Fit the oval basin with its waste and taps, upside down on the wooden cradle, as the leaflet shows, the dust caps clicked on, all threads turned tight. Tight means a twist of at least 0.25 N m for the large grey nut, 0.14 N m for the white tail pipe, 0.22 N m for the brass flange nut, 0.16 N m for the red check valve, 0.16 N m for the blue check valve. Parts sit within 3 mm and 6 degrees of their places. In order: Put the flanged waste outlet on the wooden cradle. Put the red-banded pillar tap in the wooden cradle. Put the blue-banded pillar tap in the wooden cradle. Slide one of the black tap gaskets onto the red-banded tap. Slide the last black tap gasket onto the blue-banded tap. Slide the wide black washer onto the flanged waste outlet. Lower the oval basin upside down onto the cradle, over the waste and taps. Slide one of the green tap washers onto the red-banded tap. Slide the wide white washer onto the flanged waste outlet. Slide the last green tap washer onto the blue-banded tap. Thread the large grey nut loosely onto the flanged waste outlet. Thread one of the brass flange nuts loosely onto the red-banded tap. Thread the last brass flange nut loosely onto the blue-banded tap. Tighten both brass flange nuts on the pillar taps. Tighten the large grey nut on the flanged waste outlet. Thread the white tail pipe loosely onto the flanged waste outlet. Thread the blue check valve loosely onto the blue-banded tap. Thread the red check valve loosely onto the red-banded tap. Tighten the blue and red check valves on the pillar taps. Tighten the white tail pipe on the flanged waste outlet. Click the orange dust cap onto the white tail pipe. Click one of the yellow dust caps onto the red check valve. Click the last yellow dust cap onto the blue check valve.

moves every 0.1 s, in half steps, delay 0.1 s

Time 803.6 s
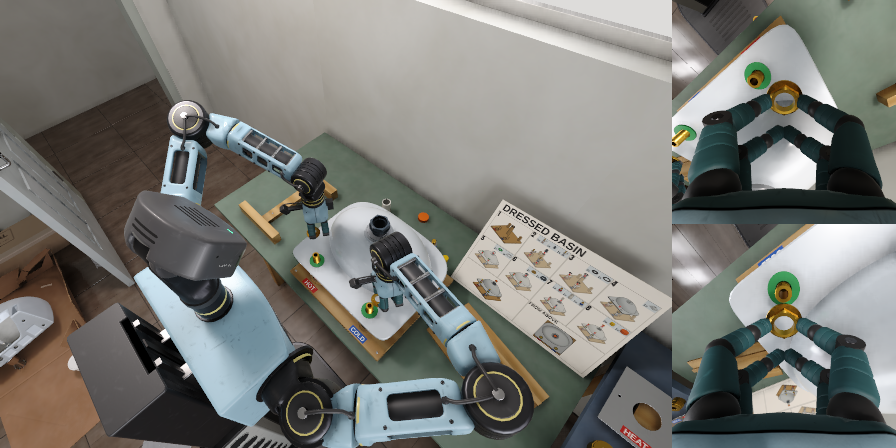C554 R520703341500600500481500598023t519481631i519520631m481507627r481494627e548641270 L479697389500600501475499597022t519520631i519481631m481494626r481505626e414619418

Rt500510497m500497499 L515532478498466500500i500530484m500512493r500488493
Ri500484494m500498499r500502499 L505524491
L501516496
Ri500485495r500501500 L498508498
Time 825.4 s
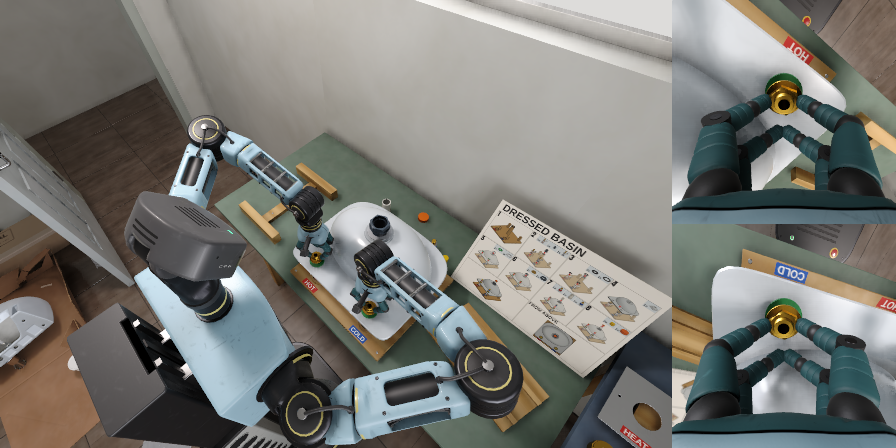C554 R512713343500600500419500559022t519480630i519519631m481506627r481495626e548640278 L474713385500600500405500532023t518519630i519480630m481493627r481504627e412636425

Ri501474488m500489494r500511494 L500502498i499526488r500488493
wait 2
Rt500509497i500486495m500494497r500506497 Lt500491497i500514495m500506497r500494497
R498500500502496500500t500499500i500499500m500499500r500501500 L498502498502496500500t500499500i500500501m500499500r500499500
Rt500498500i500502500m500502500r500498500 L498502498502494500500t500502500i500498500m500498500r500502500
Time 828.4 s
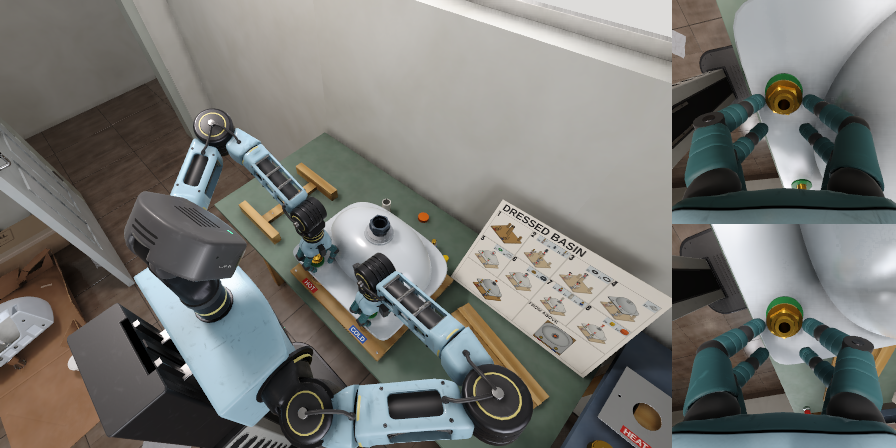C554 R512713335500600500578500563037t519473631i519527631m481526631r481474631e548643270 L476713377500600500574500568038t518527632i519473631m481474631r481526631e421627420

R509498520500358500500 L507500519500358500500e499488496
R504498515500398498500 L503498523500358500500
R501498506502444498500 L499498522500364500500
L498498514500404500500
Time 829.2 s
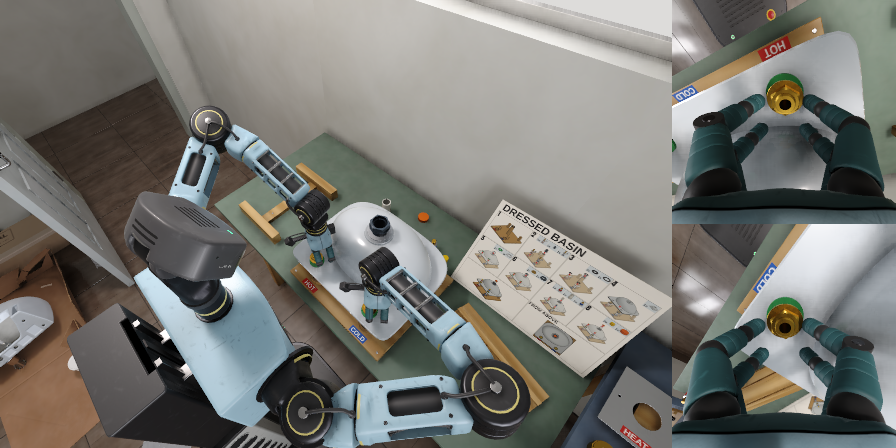C554 R514713338500600500511500599037t519473631i519527631m481526631r481474631e548643272 L477713382500600500468500595038t518527632i519473631m481474631r481526631e419625419

hold
R498500498500502500500t500510500i500490500m500491500r500509500 L498500498502502500500t500494499i500511500m500505500r500495500
R498500498500504500500t500506499i500489498m500490498r500510498 L498500498502504500500
R498500498500506500500t500503500i500496500m500497500r500503500 Lt500497500i500504500m500505500r500495500
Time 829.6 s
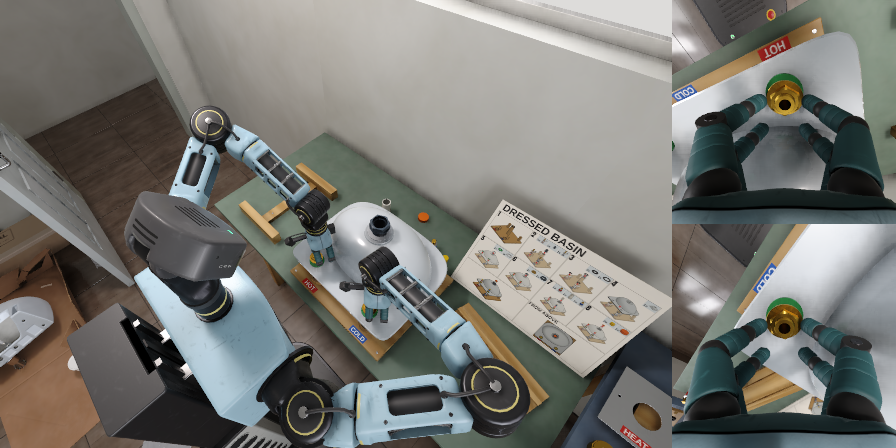C554 R514713338500600500512500599026t519479631i519522631m481520630r481480630e548643272 L477713382500600500469500595030t518524631i519478631m481477631r481523631e420625419

R498500498500506500500i500501500m500497501r500503501 L498500498500506500500t500501500i500498500m500505500r500495500
R498500498500510500500t500499501r500502501 L498500498500510498500m500505500r500495500
R499500496500520500500i500498499m500498500r500502500 L499500496500522498500t500494499i500509498m500507498r500493498
R496500489500558500500t500512496i500480493m500484493r500516493 L500500488500560500500t500493498i500511497m500507497r500493497
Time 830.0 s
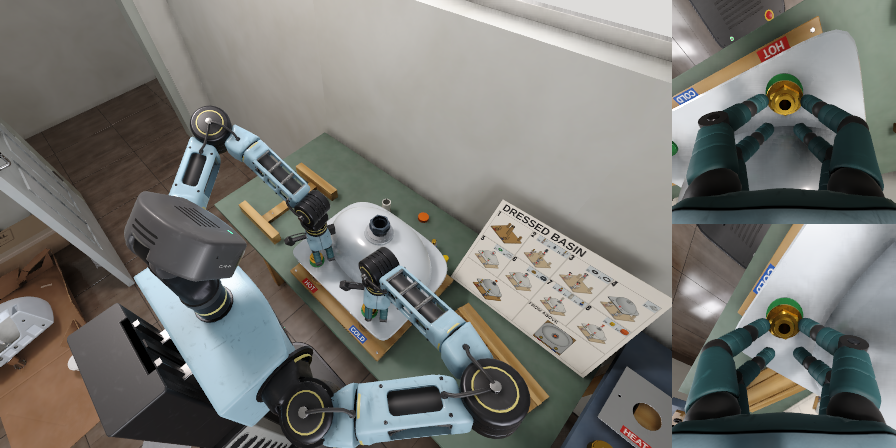C554 R514713338500600500518500598028t519478631i519522631m481518631r481482631e549643272 L477713381500600500475500597031t518524631i519477631m481482631r481518631e419625419

R493500483500600500500t500524490i500465483m500469483r500531483 L499500482500602500500
R487500480500630500500t500529485i500458474m500464476r500536476e500496490 L495502477500634500500t500493498i500510497m500505498r500495498e510512502
R483500481500644500500t500526487i500459475m500475483r500524483e499494494 L491502476500648500500i500511497m500505499r500496499e508510503
R480500485500648500500t500525488i500460477m500477485r500523485e500494500 L487502478500652500500t500492498i500512497m500505499r500495499e504510503
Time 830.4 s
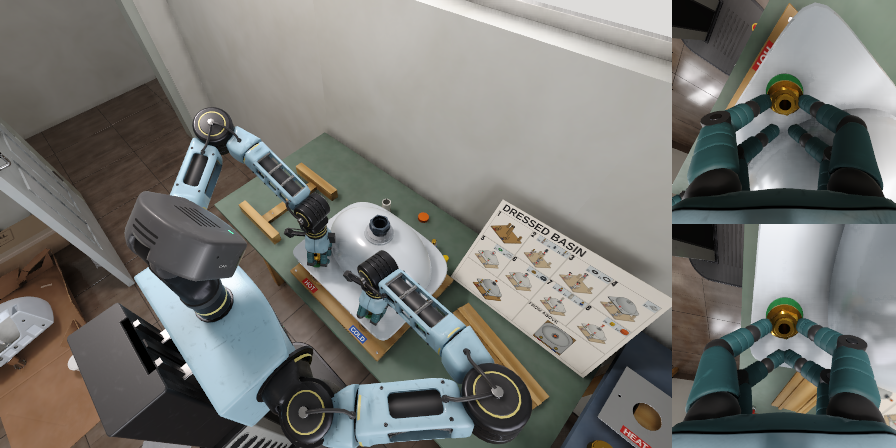C554 R512713335500600500573500568022t519482630i519520630m481505626r481495625e548643270 L477713378500600500539500592025t519522630i519480630m481489628r481511628e421627420

R477500488500650500500t500524489i500461478m500478486r500522486e499498504 L483502481500654500500t500491498i500513496m500505499r500495499e499514506
R475500494500648500500i500462479m500479487r500521487e500498510 L480502485500654500500t500490497i500515495m500505498r500495498e493514507
R474500498500648502500t500523490i500463479r500520487e500498516 L477502488500654500500t500489497i500516495m500505498r500495498e489514508
R475500502500648502500i500464481m500480488r500520488e499498520 L475502494500654500500t500488497i500518494m500505498r500495498e482514509
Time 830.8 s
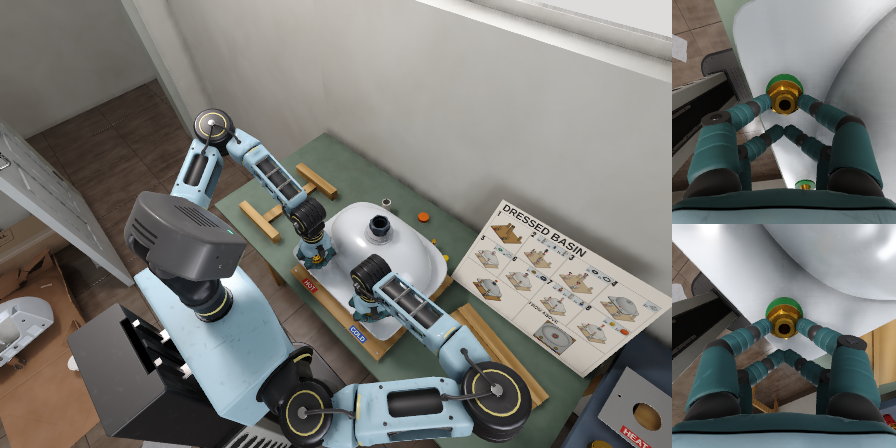C554 R509713334501600500599500489022t519481630i519520630m481505626r481495626e548642271 L474713376500600501596500528024t519521630i519481630m481493627r481507627e420629421

R477500507500650502500t500522490m500481488r500519488e498498524 L476502498500654500500i500519493m500506497r500494497e478514511
R480500511500650500500t500521491i500465482m500481489r500518489e498498526 L475502504500654500500t500487496i500521492m500507497r500493497e474514512
R481500515500650500500i500466482m500482489e498498528 L476502509500654500500i500523491m500508496e472514512
R487500518500650500500i500466483r500517490e498500526 L480504513500654500500t500486495i500524490m500509496r500491496e472514512
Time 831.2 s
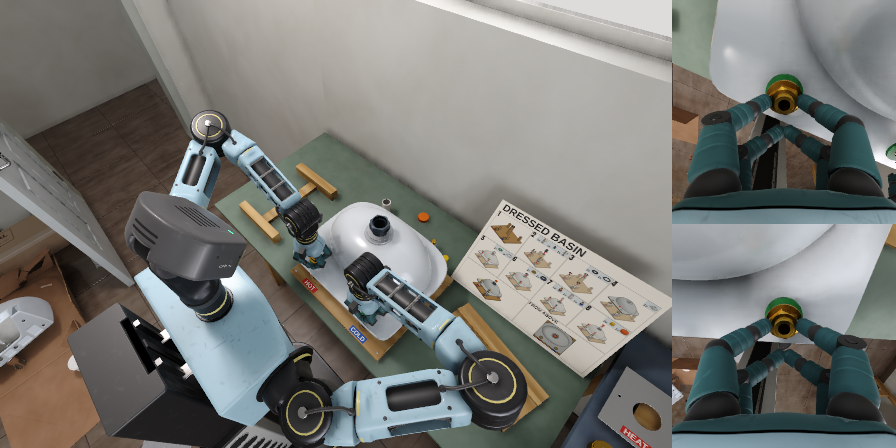C554 R505713336500600500556500417022t519481630i519519630m481505626r481495626e548642275 L470714376500600501583500444023t519520630i519480631m481494627r481506627e416630422

R491500521502650500500e498500526 L483502516500654502500t500485495i500525490e472514510
R497500522502648500500t500520492i500467483m500483490e497500522 L489502519500654502500i500526489m500510495r500489495e476512509
R501500520502648500500e497498518 L495502521500654502500t500484494i500527488m500512494r500488494e479514507
R505500519500650500500i500468484m500484491r500516491e498498514 L499502522500654500500t499483493i500528487m500513493r500487493e481512507
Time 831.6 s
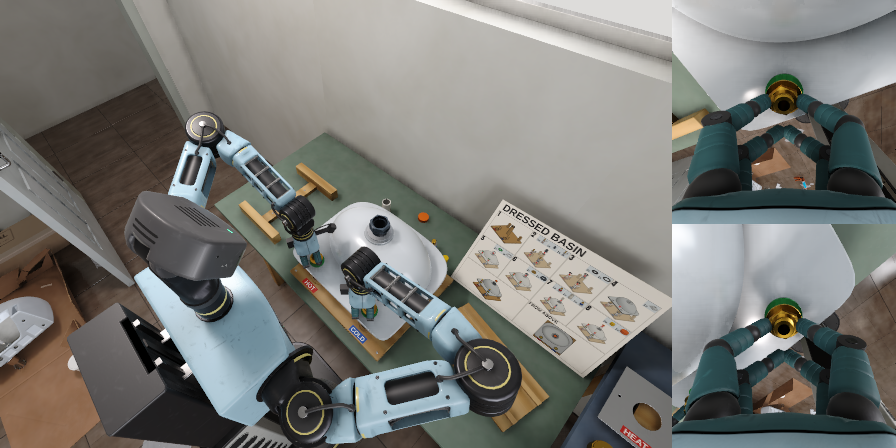C554 R505714340500600500474500403022t519481630i519519630m481505626r481495626e548641279 L468714380500600501509501400023t519519630i519480631m481494627r481506627e411632424

R509500518500650500500e498498512 L505504521500656500500i500530486m500514492r500487492e489514506
R514500514500650500500r500515491e499500506 L509502520500656500500i500529487e495512503
R519500511502650500500t499520492i500470485m500485491 L514502516500654502500m500513493r500487493e504510503
R519500505500650500500 L516502513500654502500r500488493e510510502
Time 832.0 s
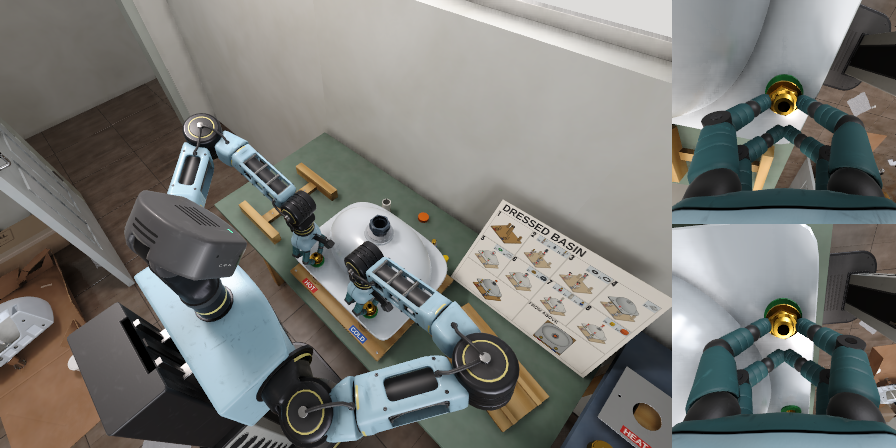C554 R507714343500600500410500457022t519480630i519519630m481505626r481495626e548641281 L469714383500600500428500430023t518519630i519480631m481494627r481505626e410634425

R522500501500650500500t500519493m500485492r500514492 L521502509500654500500t501484494e516508498
R521500497500648500500 L522502503500654500500
R519500493500642500500 L522502499502646500500
R513500492500602500500 L515502496502606500500
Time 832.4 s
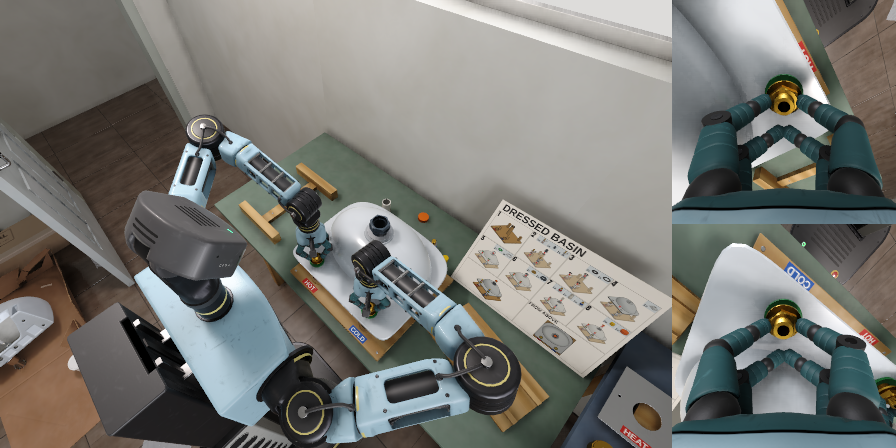C554 R511714343500600500408500540022t519480630i519519630m481505627r481495626e548641278 L473714385500600500400500510023t519519630i519480631m481494627r481505626e412635425

Rt500519493i500471487m500486493r500513493
Rt500518493i500472487m500487493 L503502496500522500500
hold
Rm500488493r500512493
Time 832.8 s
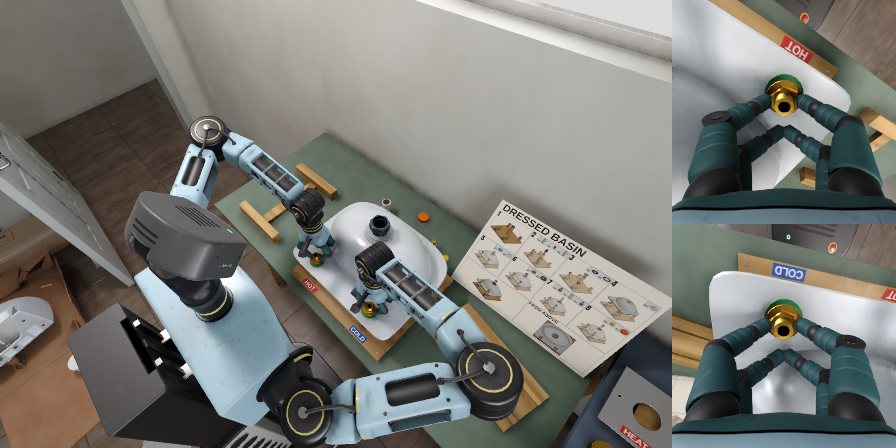C554 R512714343500600500420500561023t519480630i519519631m481505627r481495626e548641277 L474714385500600500406500535023t519520630i519481631m481494627r481505626e413636425

hold
Rt500509497i500486495m500494497r500506497 Lt500491497i500515495m500507497r500494497
R498500500500498498500t500499500i500499500m500500501r500501500 L498502498500498500500t500499500i500499500m500499500r500499500
R498500500500496498500t500498500i500502500m500502500r500498500 L496502497500496500500t500502500i500498500m500498500r500502500
R498500500500494500500t500496500i500504500m500504500r500496500 L496502499500494500500t500504500i500496500m500496500r500504500
R496500499500468500500t500494500i500507500m500513501r500488502 L494502499502468500500t500507500i500493500m500488502r500513502
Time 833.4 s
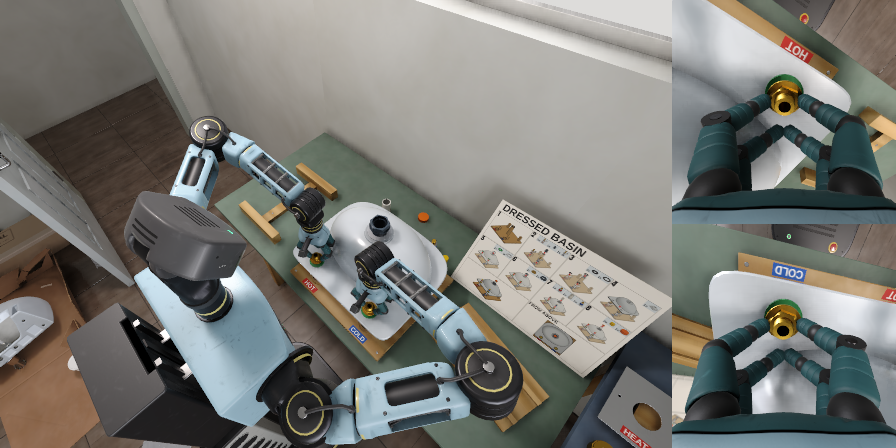C554 R512714343500600500419500559027t519478631i519521631m481507628r481493627e548641278 L474714384500600500406500534027t519522630i519479631m481492627r481507627e413636425

R488500502500424500500t500493500i500508500m500515503r500485503e498496510 L486500500502422500500t500508500i500492500m500485503r500515503e494492499
R481500503500384500500t500498500i500504500m500514503r500486503e498496516 L480500499500382500500i500493500m500486503r500514503e486490500
R475498502500360500500i500501500m500509502r500490502e497498518 L476498496500358498500t500499500i500498500m500491502r500509502
R474498500500352500500i500499500m500506501e500502512 L477498492500350500500i500501500m500494501r500506501
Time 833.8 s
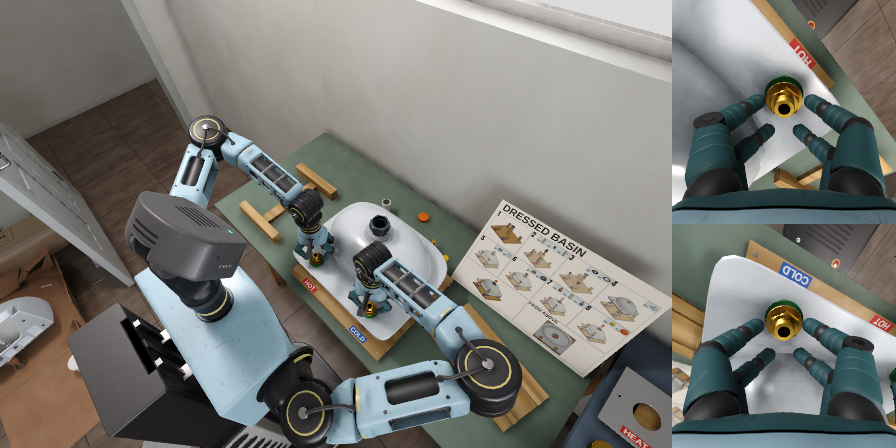C554 R510714343500600500402500519039t519472631i519528631m481522630r481478630e548641280 L472715385500600500401500489042t519529630i519471631m481478630r481522630e411635425

R475498494500348500500e501502506 L478498486500348500500t500497501
R477500488502348500500e500502502 L483498481500348500500r500502501
R480500483500348500500r500498500 L485500478500348500500i500501500
R485500479500348500500 L489500476500346500500
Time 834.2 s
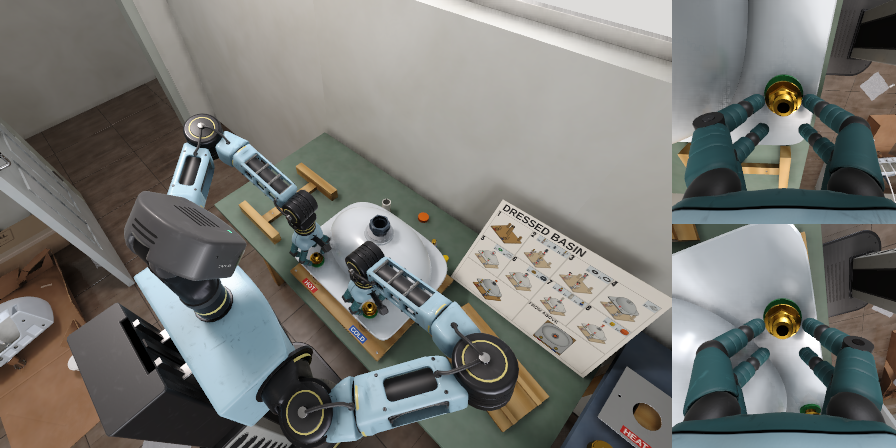C554 R506714342500600500423500437037t519473631i519527631m481526631r481475630e548641281 L469714383500600500445500417038t519526631i519473631m481474631r481526631e410634424

R489500476500348500500 L494500475500346500500
R494500475500348500500e503502482 L500500476500346500500e519488495
R498498475500348500500e503500478 L506500475500348500500
R504498474500350500500e502498476 L512498477500348498500
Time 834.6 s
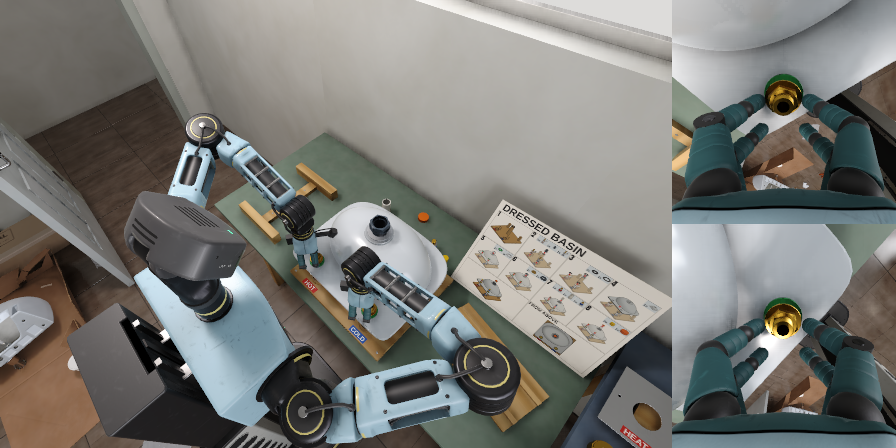C554 R504714339500600500500500400037t519473631i519527631m481526631r481473630e548642278 L468715379500600500530500405037t519526631i519473631m481474631r481526631e413632424

R510498477500350500500e502502474 L515498480500346498500
R513500480500348500500e502504474 L519498485500346498500
R517500484500348500500e502502474 L520500489500346500500
R520500487500348500500 L523500495500348500500
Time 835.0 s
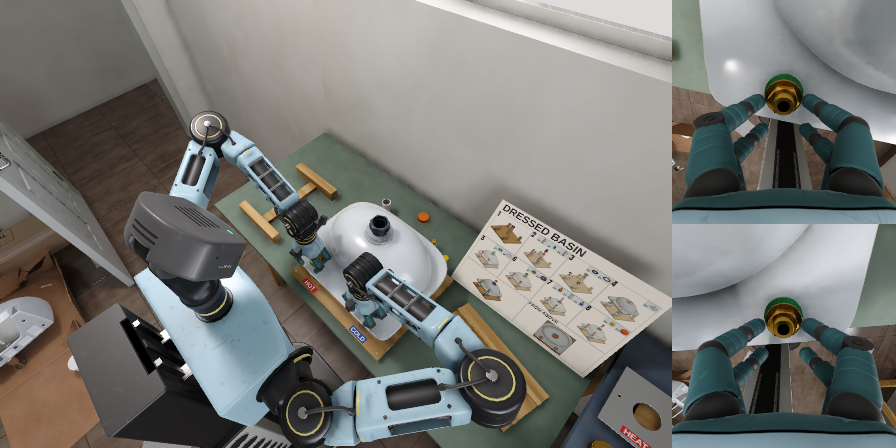C554 R506714335500600500576500436037t519473631i519527631m481526631r481473630e548642273 L471714376500600501593500463037t519526631i519473631m481474631r481526631e418630422

R522500491500348500500 L522500501500348500500
R523500497500348500500 L521500505500348498500
R522500503500348500500e500502490 L519500509500346498500e511490494
R519498509500348500500e500498498 L516500515500346498500e507488493
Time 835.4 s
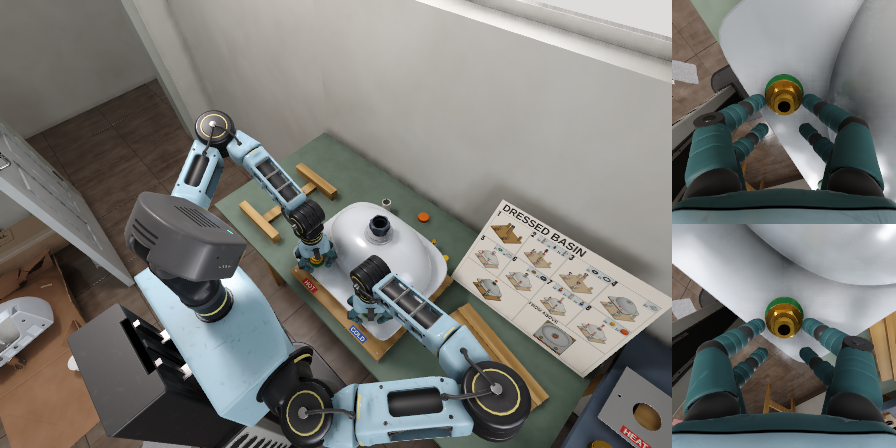C554 R510714334500600500598500518037t519473631i519527631m481526631r481473630e549643270 L475715376500600501588500548037t519526631i519473631m481474631r481526631e421629421

R518498513500348500500e499498504 L513498518500348500500e503486494
R514498516500348500500e501500508 L509498522498348500500e496488497
R511500520500348500500e500498516 L503498523498348500500
R505500517500374500500e500498516 L499498520500374498500
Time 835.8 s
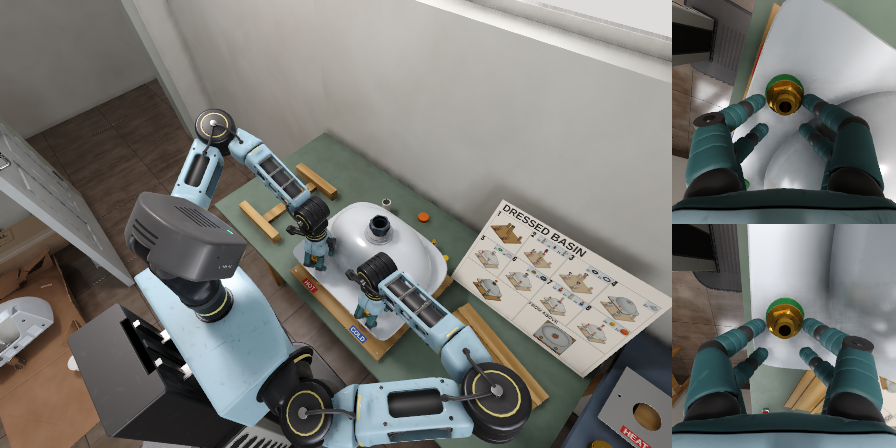C554 R513714336500600500549500587037t519473631i519527631m481526631r481473630e548643271 L477714379500600500518500598037t519526631i519473631m481474631r481526631e421627420

R502500512502420500500e501504508 L496500512500420500500
R499498504e499502504 L497500504
Re500504500
hold
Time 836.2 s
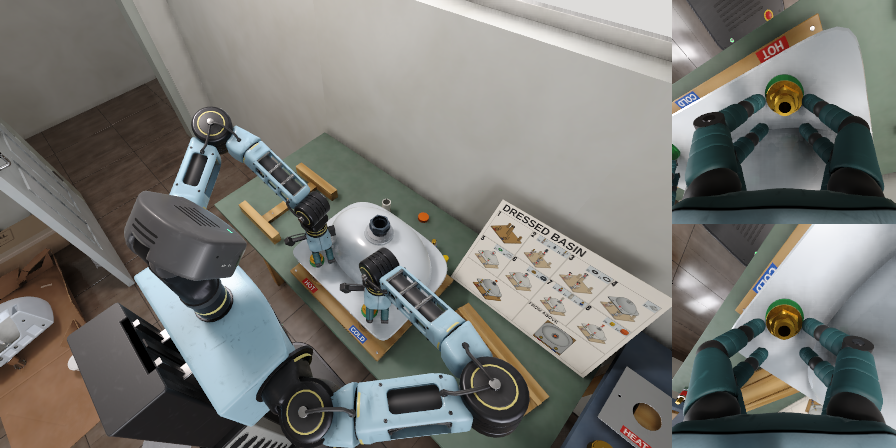C554 R514714338499600500506500600037t519473631i519527631m481526631r481473630e549643272 L477714381500600500473500596037t519526631i519473631m481474631r481526631e420626420

hold
R498500500500502498500t500505500i500494500m500495500r500505500 L498498498502502498500t500499500i500505501m500505501r500495500
R498500500500504498500t500502500i500496500m500497500r500503500 L498498498502504498500i500510501m500509501
R498500498500506498500t500511497i500482495m500482495r500517496 L498498498500506500500i500507500m500504500r500495500
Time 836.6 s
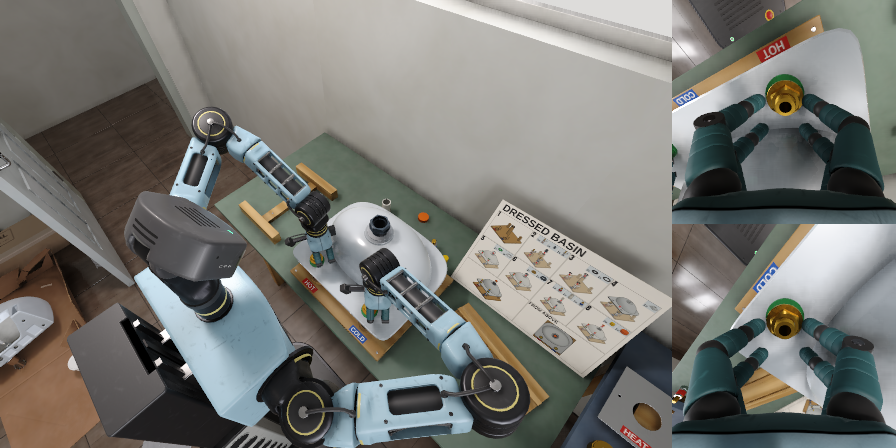C554 R514714338500600500506500600033t519475631i519524631m481524631r481475630e549643272 L477714381500600500473500596035t519526631i519475631m481476631r481524631e420626420

R498498498500508500500t500504500i500495500m500496500r500504500 L498498498500506500500i500503500m500506500r500495500
R499500496500510500500t500503501i500501501m500497501r500502501 L498500498500510500500t500498500i500503499m500502500r500499500
R497500493500520500500t500499501i500498500m500502502r500498502 L499500496500520500500t500493498i500511496m500510497r500492497
R496500489500558500500t500511496i500480492m500484494r500517494 L498500490500560500500m500508497
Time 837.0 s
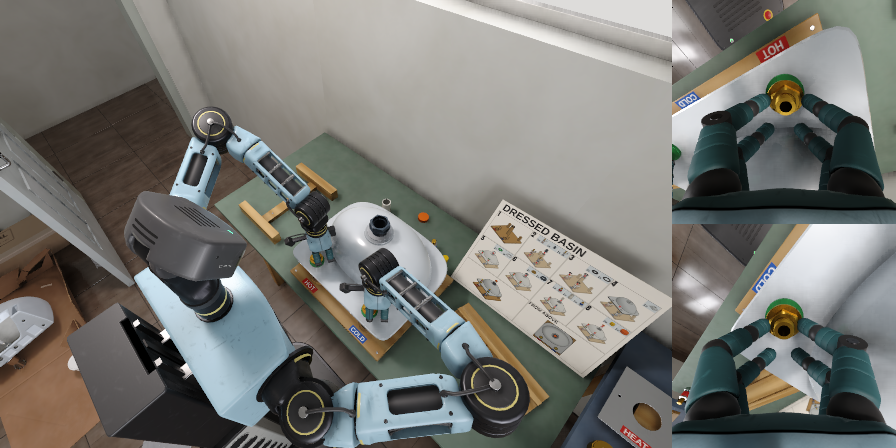C554 R514714338500600500511500599026t519479631i519522631m481517630r481481630e549643272 L477714381500600500477500597030t519525631i519479632m481482631r481520631e420626420

R492502485500602500500t500521490i500464481m500469482r500532483 L498502484500602500500t500494498i500511497m500508497r500492497
R489502480500632500500t500526486i500458474m500465476r500536476e500498490 L495502479500634500500t500494499i500511497m500506498r500494499
R485500479500646500500t500524488i500461476m500476484r500524484e499496492 L491502476500646500500t500493499i500513497m500505499r500495499
R480500483500650500500t500525489i500460477e498494502 L485502479500652500500t499492498i500514495m500505498r500495498
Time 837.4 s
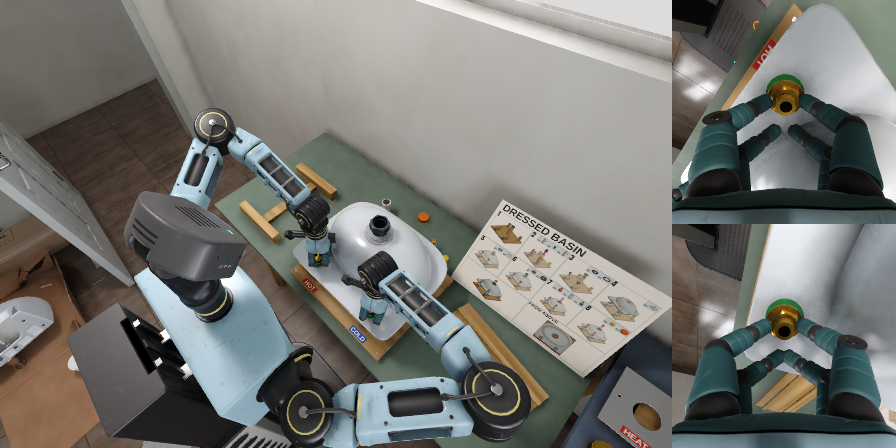C554 R513714336500600501562499578022t519482629i519520630m481505625r481495626e549643270 L477714378500600500533500594025t519522631i519481631m481491628r481511628e421628420

R477500488500650502500t500524489i500461477m500477485r500523485e499498504 L482502483500652500500t499490497i500516495m500505498r500495498
R475500492500650502500e498498512 L480502487500652500500t499489497i500518494m500506498r500494498
R474500496500650502500i500462479m500478486r500522486 L477502490500652498500t500489497i500519493m500506498r500494498
R475500502500652502500t500523490 L477502494500652498500t500488496i500521492m500507497r500493497e483508507
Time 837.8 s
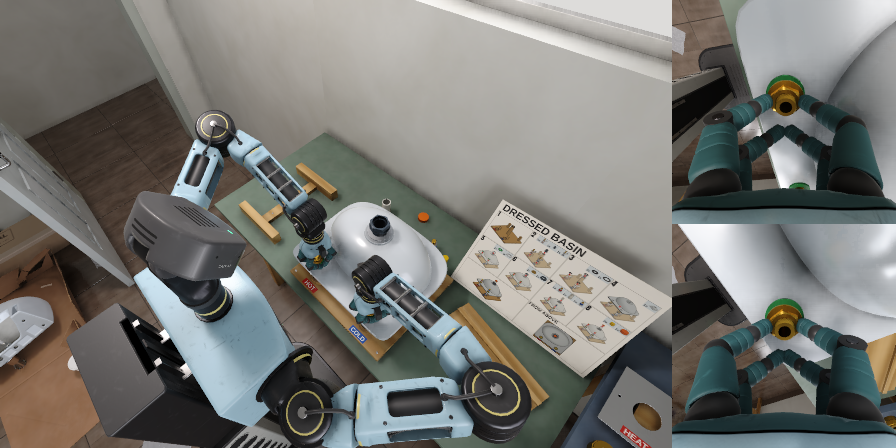C554 R509714334500600501600500503022t519482629i519520630m481504626r481494626e548642271 L474714376500600500594500535024t518521631i519481631m481495627r481508627e420630421

R477500507500650500500i500463480m500479487 L476502498500654500500t500488496i500522491m500507496e480508509
R478500511500652500500t500522490r500521487 L477502505500654500500t500487496i500523491m500508496r500491496e479508507
R481500515500650500500 L478502509500652500500t500486496i500525490m500509495e472510510
R485500518502652500500t500522491i500465481m500481488r500520488 L482502513500652500500t500486495i500525489m500510495r500489495e472512510
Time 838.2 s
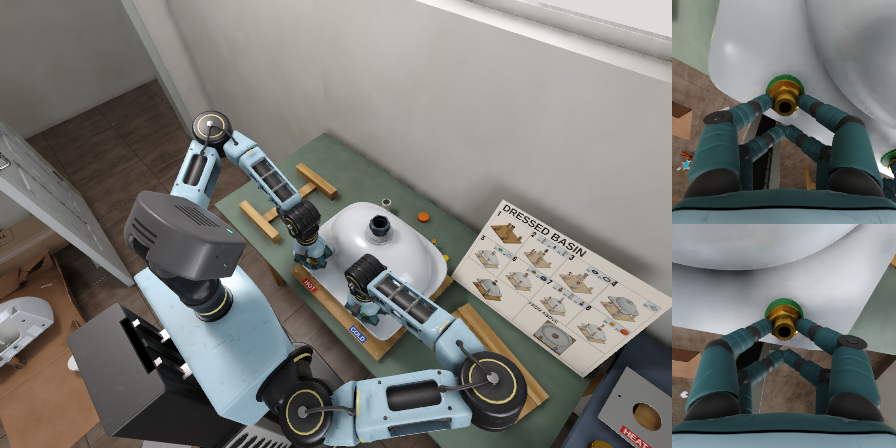C554 R506715336501600500567499425022t519481630i519520630m481504626r481494626e548642276 L470715376500600501586501450023t519521630i519481631m481495627r481507627e416631423

R491500521502650500500t500521491i500465482 L485502516500652500500t500485495i500527488m500511494r500488494e472514510
R495500521502650500500i500466482r500519488 L491502519500654500500i500528487m500513493r500487493e474514508
R501500520502650500500i500466483m500482489r500519489 L495502519500654500500t500484494i500529486m500514492e477510507
R505500519502652500500 L501502520500654502500i500530486r500486492
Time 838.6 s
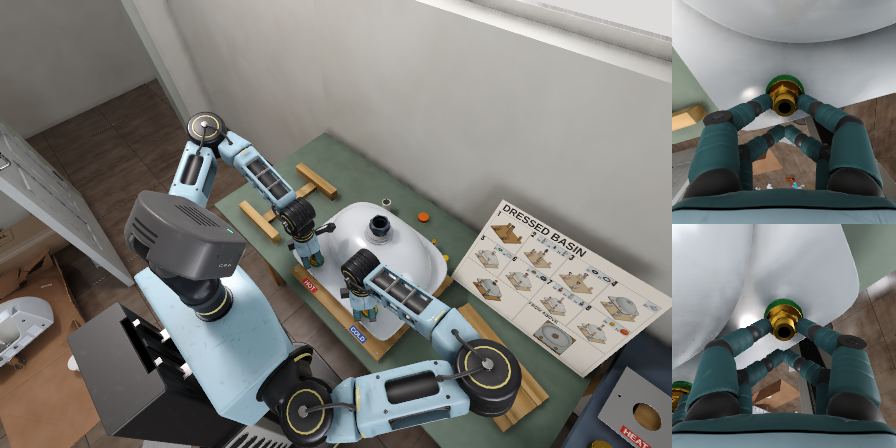C554 R505715340500600500486500401022t519481630i519519630m481504626r481494626e548642280 L468715380500600501517501401023t519520630i519481631m481495627r481507627e412633424

R509500518502652500500 L505502519500652502500i500529487r500487493
R514500514502652500500e499498504 L509502518500652502500m500513493
R519500511500650500500t500521492i500468484m500483490r500518490e500494500 L514502514500652502500i500528487
R521500507500650500500 L517502511500652500500m500512493
